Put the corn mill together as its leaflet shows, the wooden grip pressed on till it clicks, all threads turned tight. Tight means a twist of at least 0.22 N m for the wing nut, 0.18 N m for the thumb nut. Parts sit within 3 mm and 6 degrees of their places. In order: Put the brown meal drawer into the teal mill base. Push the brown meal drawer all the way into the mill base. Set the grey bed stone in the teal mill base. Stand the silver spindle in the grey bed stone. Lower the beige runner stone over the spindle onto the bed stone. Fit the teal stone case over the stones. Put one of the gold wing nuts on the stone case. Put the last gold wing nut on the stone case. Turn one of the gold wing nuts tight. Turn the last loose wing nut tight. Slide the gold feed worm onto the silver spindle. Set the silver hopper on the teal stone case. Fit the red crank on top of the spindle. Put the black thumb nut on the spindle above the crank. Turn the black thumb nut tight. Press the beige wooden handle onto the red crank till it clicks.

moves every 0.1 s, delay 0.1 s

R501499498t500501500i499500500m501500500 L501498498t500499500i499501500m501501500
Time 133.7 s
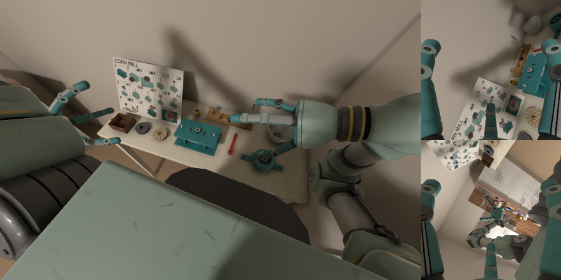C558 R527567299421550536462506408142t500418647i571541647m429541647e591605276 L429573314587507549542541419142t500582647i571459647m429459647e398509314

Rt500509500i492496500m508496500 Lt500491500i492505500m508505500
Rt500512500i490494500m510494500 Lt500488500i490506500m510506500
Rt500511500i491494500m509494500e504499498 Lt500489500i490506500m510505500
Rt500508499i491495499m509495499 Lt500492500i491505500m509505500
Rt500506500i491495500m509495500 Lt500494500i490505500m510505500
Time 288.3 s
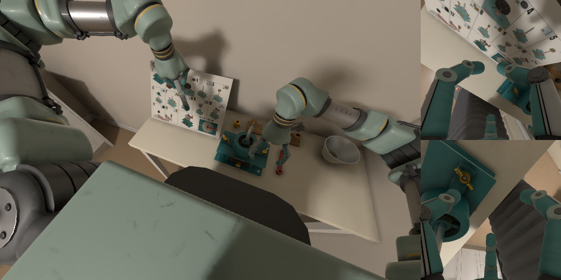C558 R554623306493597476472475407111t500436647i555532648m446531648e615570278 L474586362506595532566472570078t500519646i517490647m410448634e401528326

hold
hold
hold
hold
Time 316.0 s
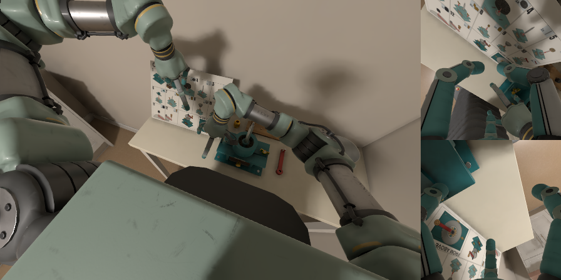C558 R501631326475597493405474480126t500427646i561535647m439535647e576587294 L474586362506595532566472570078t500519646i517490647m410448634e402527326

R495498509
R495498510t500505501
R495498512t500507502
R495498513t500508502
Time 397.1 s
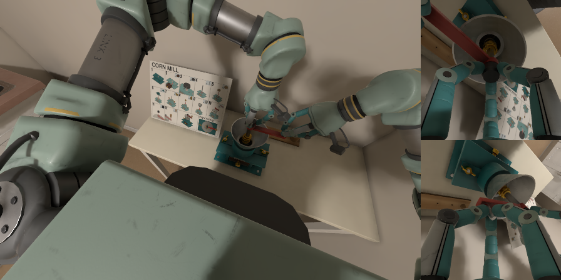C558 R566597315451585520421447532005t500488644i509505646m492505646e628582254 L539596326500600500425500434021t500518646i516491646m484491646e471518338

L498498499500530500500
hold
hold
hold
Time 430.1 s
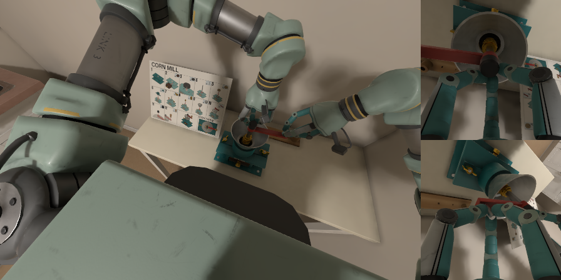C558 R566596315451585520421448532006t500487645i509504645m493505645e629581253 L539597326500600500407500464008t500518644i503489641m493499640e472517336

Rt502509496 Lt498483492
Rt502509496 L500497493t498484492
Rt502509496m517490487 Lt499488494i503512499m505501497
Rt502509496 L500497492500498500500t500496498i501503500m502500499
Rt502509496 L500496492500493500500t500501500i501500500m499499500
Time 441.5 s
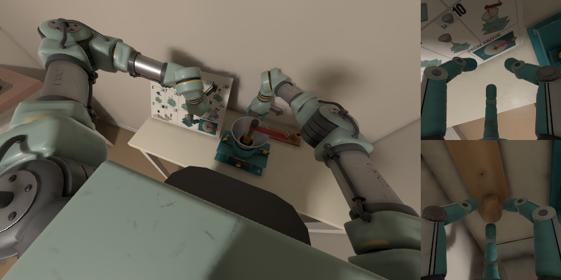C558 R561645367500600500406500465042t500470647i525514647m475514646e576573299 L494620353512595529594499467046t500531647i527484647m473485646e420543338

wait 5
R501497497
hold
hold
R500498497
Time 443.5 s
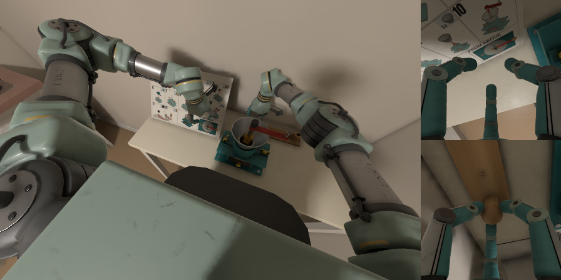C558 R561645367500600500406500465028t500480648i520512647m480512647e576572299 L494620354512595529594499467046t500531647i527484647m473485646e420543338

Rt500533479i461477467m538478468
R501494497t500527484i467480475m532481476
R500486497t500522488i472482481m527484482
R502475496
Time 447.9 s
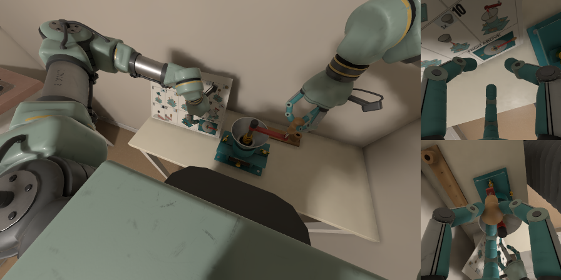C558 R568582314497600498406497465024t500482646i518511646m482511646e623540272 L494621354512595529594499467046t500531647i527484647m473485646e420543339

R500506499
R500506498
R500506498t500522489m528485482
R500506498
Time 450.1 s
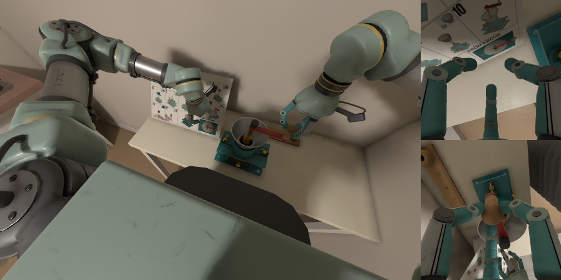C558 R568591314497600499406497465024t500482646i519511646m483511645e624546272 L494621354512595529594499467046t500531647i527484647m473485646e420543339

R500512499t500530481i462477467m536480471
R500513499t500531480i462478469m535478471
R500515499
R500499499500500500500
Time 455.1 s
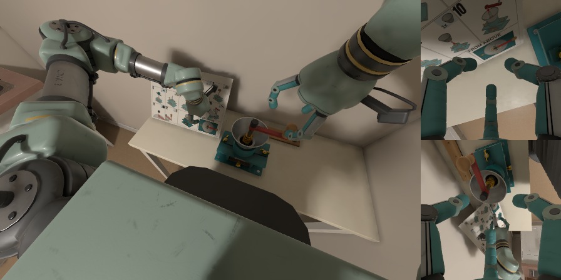C558 R547560301498596529406509466069t500457647i537522646m463521647e615526278 L494621354512595529594499467046t500531647i527484647m473485646e420543339

hold
hold
hold
hold
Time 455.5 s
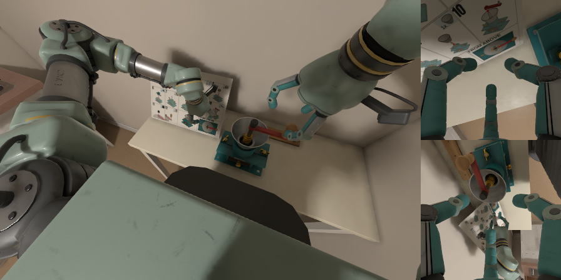C558 R547560301498596529406508466069t500457647i537522646m463521647e614526278 L494621354512595529594499467046t500531647i527484647m473485646e420543339

hold
hold
hold
hold
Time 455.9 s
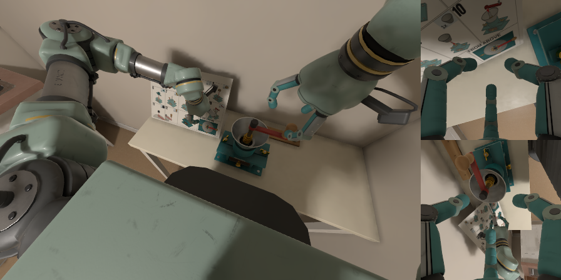C558 R547560301498596529406508466069t500457647i537522646m463521647e614526278 L494621354512595529594499467046t500531647i527484647m473485646e420543339

hold
hold
hold
hold
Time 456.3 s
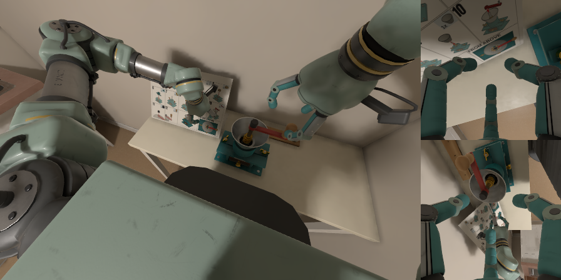C558 R547560301498596529406508466069t500457647i537522646m463521647e614526278 L494621354512595529594499467046t500531647i527484647m473485646e420543339

done
